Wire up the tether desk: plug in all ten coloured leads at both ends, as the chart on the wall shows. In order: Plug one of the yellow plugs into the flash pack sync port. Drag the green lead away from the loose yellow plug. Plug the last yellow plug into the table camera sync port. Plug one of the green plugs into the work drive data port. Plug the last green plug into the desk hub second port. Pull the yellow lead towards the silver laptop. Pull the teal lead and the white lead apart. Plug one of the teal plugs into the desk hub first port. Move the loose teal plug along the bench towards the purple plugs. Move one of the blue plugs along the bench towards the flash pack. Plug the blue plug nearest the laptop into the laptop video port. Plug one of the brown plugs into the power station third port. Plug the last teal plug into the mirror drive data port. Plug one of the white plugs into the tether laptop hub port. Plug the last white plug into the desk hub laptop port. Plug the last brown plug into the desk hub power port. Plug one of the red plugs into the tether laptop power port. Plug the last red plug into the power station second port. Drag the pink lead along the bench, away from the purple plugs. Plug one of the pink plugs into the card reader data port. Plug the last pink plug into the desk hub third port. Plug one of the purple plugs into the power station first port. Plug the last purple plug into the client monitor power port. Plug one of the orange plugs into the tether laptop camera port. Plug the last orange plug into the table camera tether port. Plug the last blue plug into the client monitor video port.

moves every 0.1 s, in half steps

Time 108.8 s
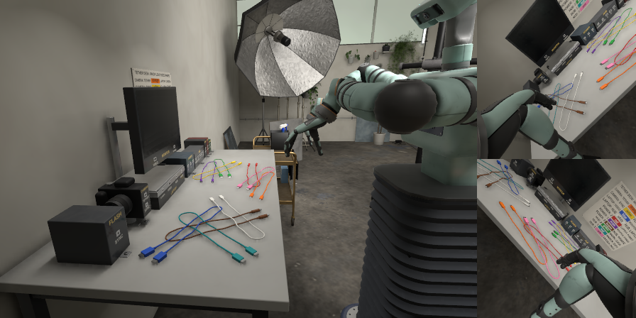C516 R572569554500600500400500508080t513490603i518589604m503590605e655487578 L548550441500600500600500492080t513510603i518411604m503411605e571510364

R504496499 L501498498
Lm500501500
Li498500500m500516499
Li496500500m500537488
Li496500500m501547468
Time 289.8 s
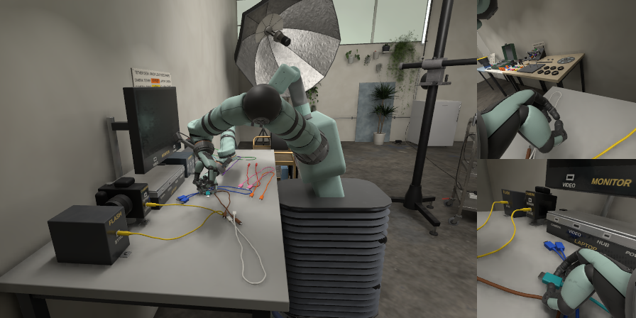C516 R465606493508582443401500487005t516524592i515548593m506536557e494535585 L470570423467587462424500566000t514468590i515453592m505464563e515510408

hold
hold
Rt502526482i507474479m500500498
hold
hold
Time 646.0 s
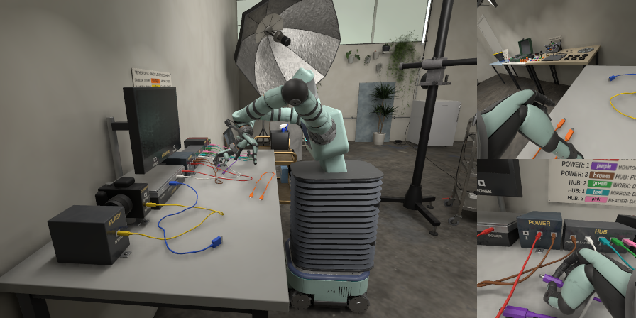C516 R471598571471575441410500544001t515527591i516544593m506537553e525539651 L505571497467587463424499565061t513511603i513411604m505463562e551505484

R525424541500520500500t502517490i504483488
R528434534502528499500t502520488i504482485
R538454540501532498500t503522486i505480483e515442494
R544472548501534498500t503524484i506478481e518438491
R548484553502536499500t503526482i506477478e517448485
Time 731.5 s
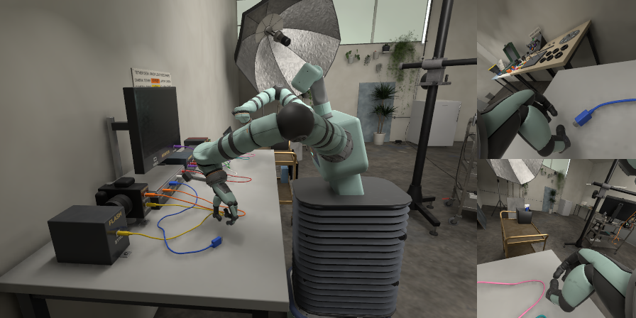C516 R512571629475587543587500550000t514532590i515548592m505536562e559509635 L487593414489598486423500563010t514477590i514444592m506463562e534521406

hold
hold
L496506493500502500500t501502501i500498500
L490514484
L486522477t500501500i500499500
L484526473501502502500
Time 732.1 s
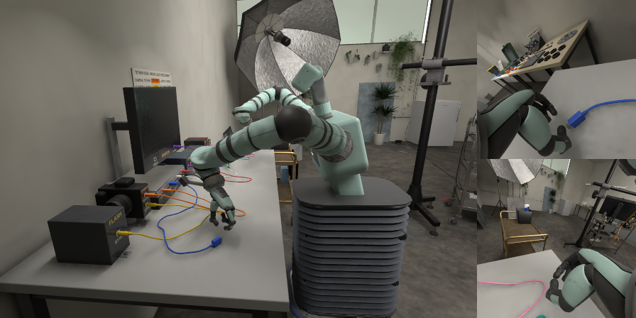C516 R512571629475587543587500550000t514532590i515548592m505536562e559509635 L485597410489598486423500564013t514478591i514443592m506463562e533523407

L486524477
L489518482
L495518491500500500500
L501518498
L502512499
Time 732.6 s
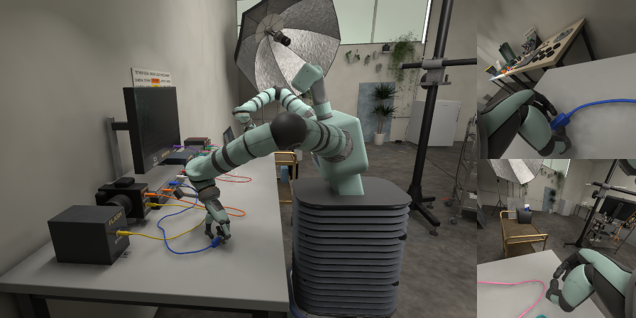C516 R512571629475587543587500550000t514532590i515548592m505536562e559509635 L482603406489599487423500564012t514478590i514443592m506463562e530527407

L502504501
hold
hold
hold
Lt501495500i501505500
hold
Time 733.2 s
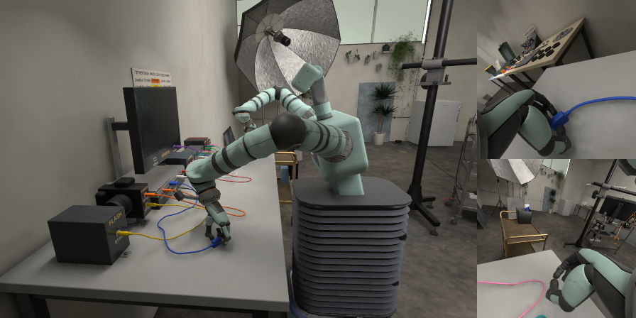C516 R512571629475587543587500550000t514532590i515548592m505536562e559509635 L482604406489598487423500564011t514477590i515444592m506463562e530527407

Li500505500
Lt500498500i500505500
Li500505500
Lt500499500i501505500
Lt500498500i501505500
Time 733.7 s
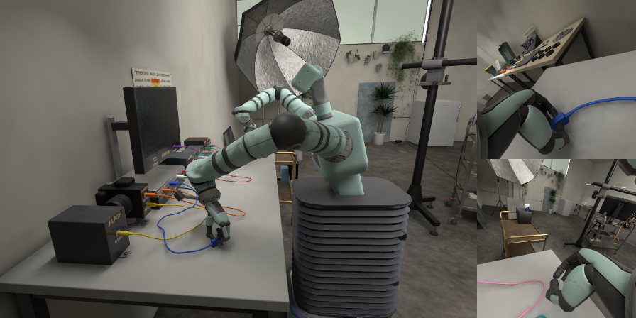C516 R512571629475587543587500550000t514532590i515548592m505536562e559509635 L482604406489598487423500564003t515473591i515451592m506463562e530527407

Lt500498498i501504497
Lt501488493i502512491m500500498
Lt503480487i504518485m500500497
Lt503478486i504519484
Lt503477485i504521483m500500497
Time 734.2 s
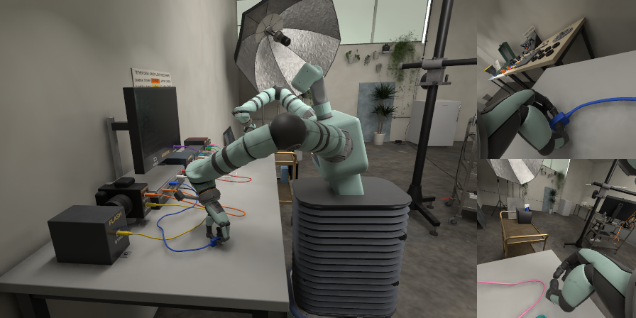C516 R512571629475587543587500550000t514532590i515548592m505536562e559509635 L482604406489598487423500564001t515472590i516453591m506463560e530527407

hold
Lm500500497
Li505522482
L502496499500504500500
L504494499500512500500m500500498
